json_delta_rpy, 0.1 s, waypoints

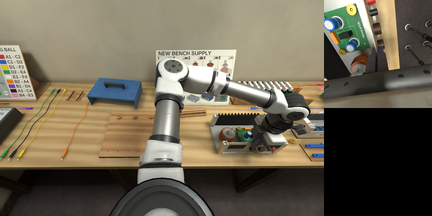R 525 -378 82, 0 0 -100, -100 -1 0, 2. Base. Head 0 48. Camera 249 0 610, 67 0 -74, 0 -100 0

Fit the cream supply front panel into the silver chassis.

{"arm": {"position": {"x": 0.0, "y": 0.0, "z": 0.2}, "rotation": {"roll": 0.1, "pitch": -0.1, "yaw": 0.1}, "grip": 0.13}, "base": {"forward": 0.1, "left": 0.4, "turn_left": 0.0}, "head": {"pan": -0.1, "tilt": -0.4}}
